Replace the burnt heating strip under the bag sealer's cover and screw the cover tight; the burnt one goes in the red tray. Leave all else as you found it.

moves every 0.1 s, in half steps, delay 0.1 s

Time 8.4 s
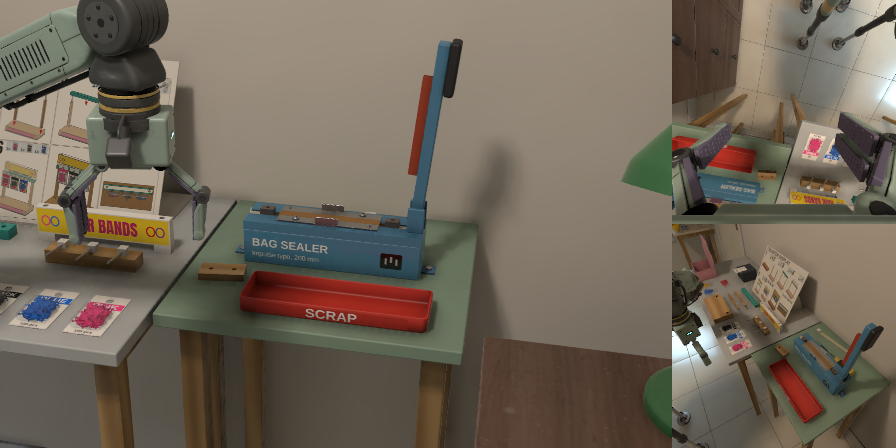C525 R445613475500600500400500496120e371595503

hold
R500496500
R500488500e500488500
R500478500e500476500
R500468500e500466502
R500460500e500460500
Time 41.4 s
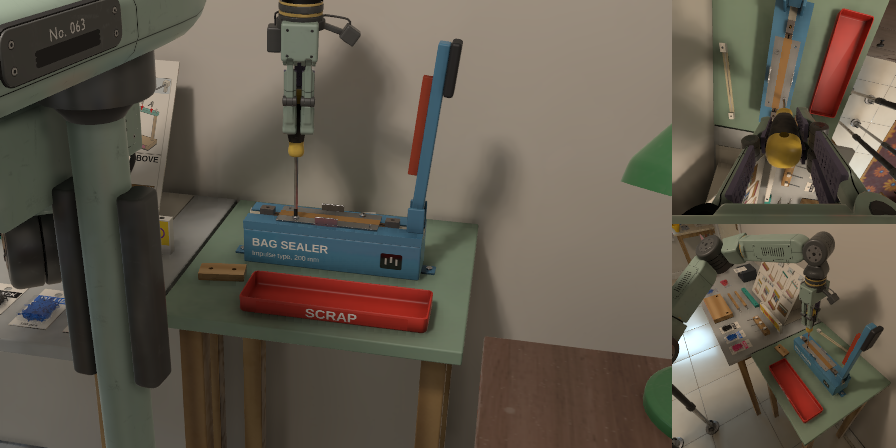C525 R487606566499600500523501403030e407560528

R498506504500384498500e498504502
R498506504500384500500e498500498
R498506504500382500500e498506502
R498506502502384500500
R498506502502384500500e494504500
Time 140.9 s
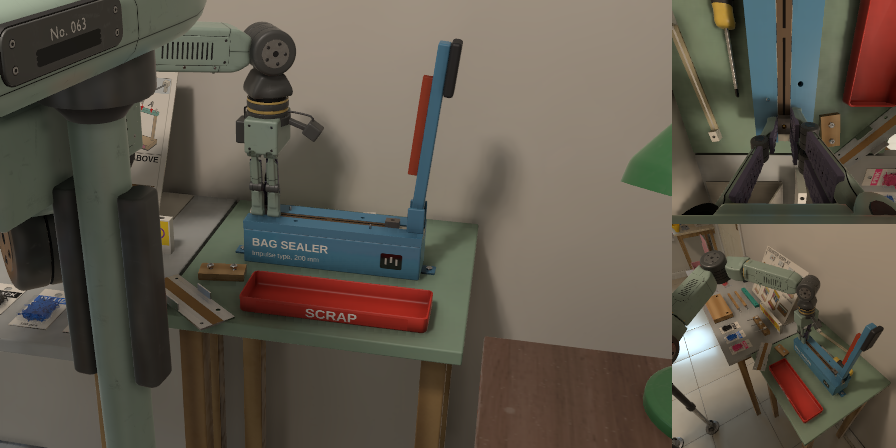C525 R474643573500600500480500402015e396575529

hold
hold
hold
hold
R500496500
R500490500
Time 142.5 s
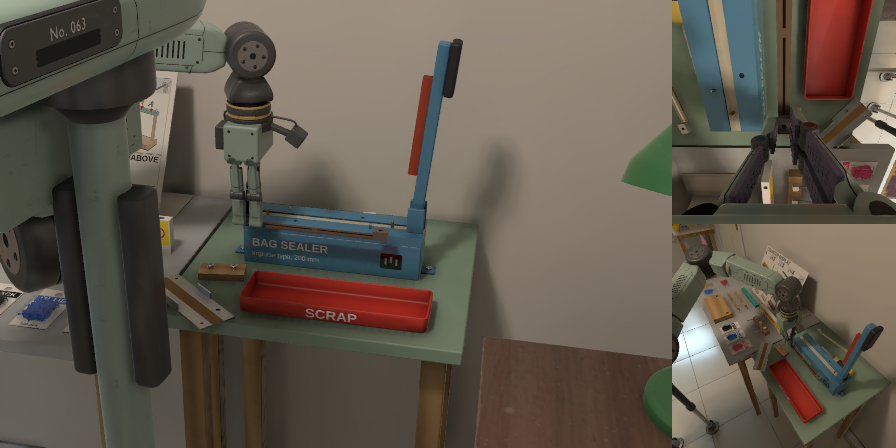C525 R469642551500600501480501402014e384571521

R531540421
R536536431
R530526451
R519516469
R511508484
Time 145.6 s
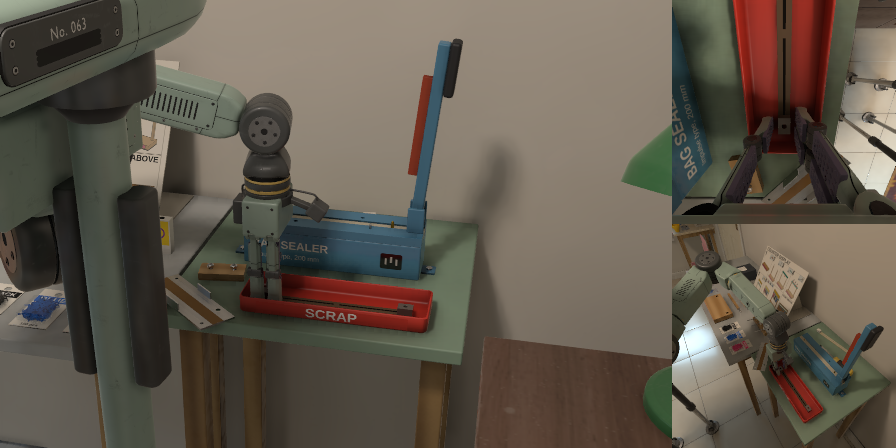C525 R477659534501600500481500402027e389576526

R500462500
R498452504
R489450516
R477458531500498500500
R464476551500496500500
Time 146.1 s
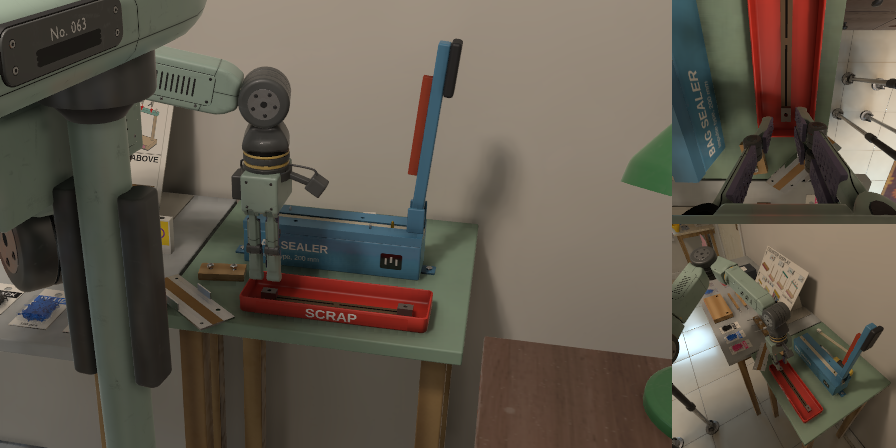C525 R476648536501600500481500402027e386571523

R452492568500496502497
R443504580500496502500
R441510584500494500500
R441510588500494500500
R449510588500494500500
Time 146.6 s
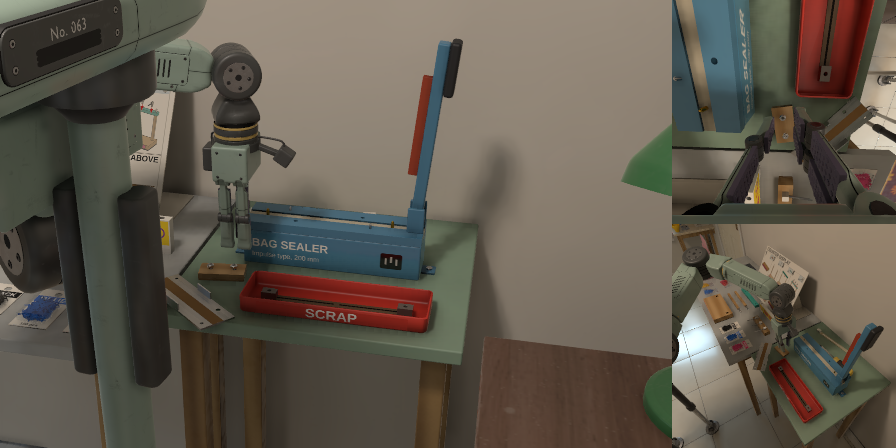C525 R461647556501600500485500401024e379575519

R467512591502494502500
R487512596502494502500
R509512598
R527510601502496500500
R537510601502494500500
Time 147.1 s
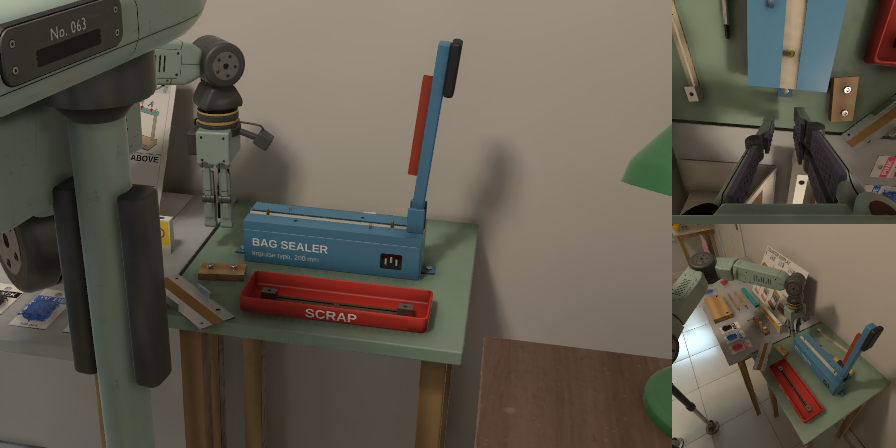C525 R456650582501600499490499401024e388580527

R541510601502494500500
R539510593502494502500
R533510581
R524506559504498500500
R517502537504498500500
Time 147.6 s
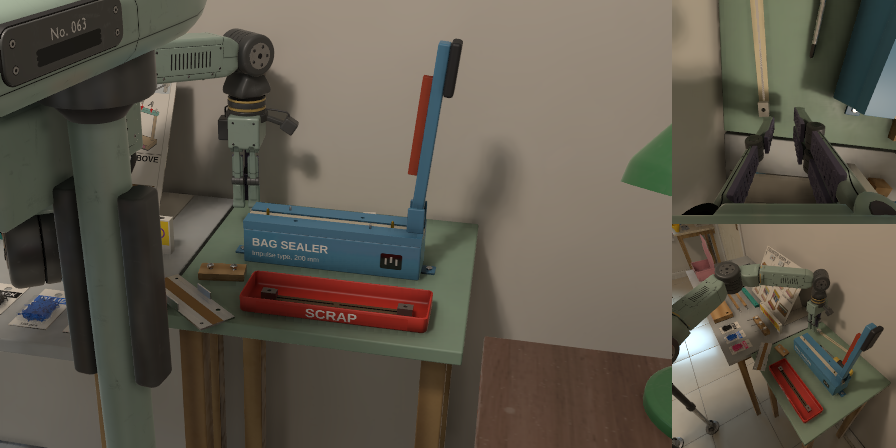C525 R465653606500600498495498400024e410586536

R511500518
R506500506
hold
hold
hold
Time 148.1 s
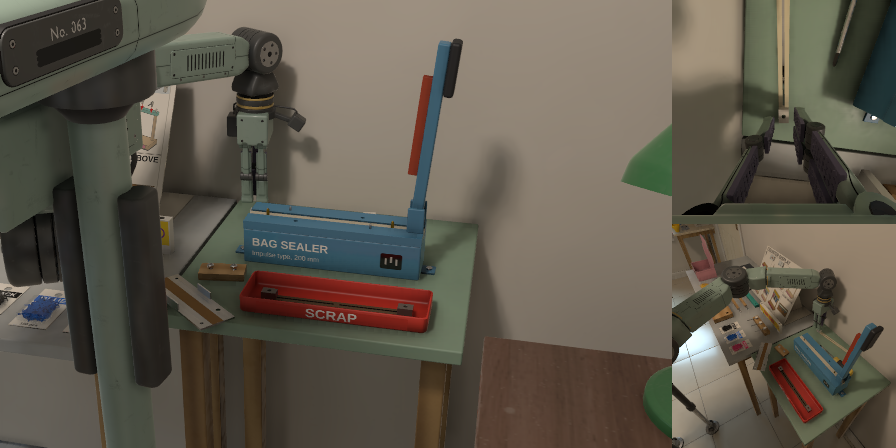C525 R466653610500600500495500400024e413587537

hold
hold
R500508500
R502518500
R502530500500498500500
R502534502
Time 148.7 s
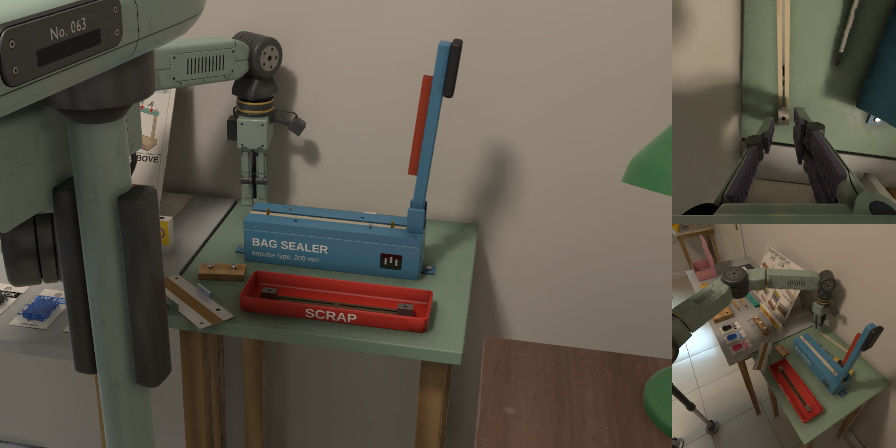C525 R467656610500600500496500400024e413589537

R500528502
R500514500
R500506500
R500502500
hold
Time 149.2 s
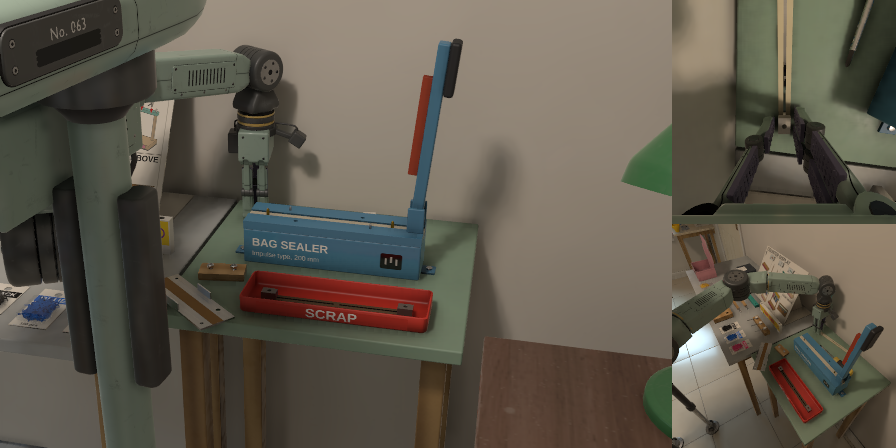C525 R467661610500600500496500400024e413591538

R500498500500500500476
hold
R500500500
hold
hold
hold
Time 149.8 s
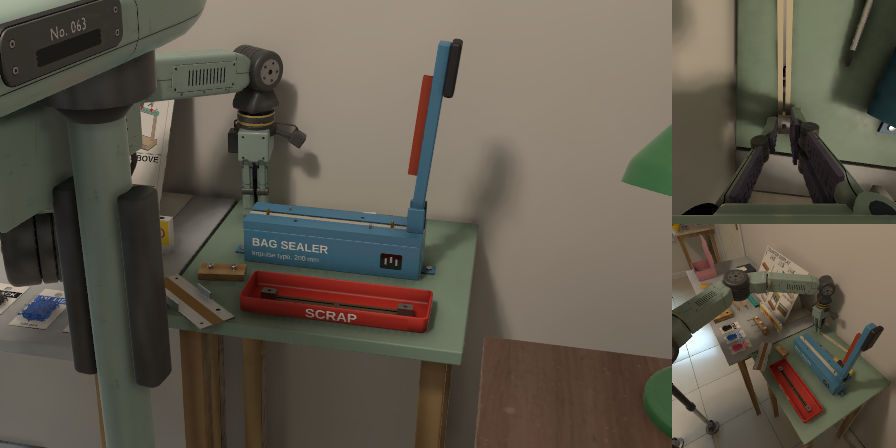C525 R467660610500600500496500400015e413591538

hold
hold
hold
hold
R500492500
R500480500
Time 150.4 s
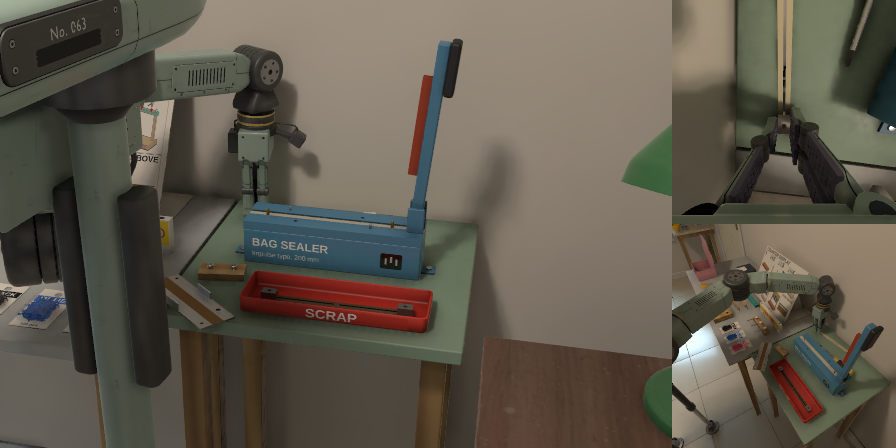C525 R467660610500600500496500400014e413590538

R500460498
R500448496
R503444484500502500500
R507446466500504500500
R512456440500508500500
